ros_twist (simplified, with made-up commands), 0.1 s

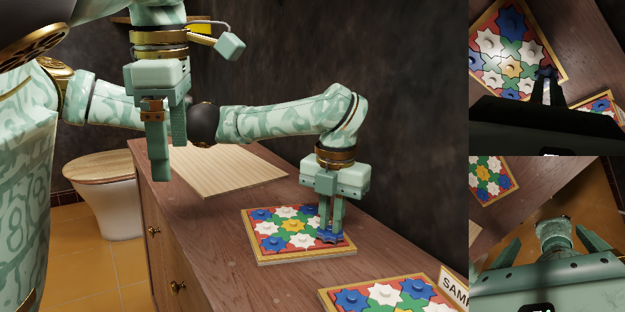R 412 3 1000, 0 0 -100, 0 -100 0, 110. L 658 152 804, 0 0 -100, 82 -57 0, 13. Base. Camera 515 -450 1169, -5 93 -36, 100 4 -3

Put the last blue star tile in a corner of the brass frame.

right_twist: {linear: {x: 0.000, y: 0.000, z: 0.000}, angular: {x: 0.00, y: 0.00, z: 0.00}}
right_gripper: {position: 0.110}
left_twist: {linear: {x: 0.005, y: 0.003, z: -0.004}, angular: {x: 0.00, y: 0.00, z: -0.04}}
left_gripper: {position: 0.000}
cmd_vel: {linear: {x: 0.000, y: 0.000}, angular: {z: 0.00}}
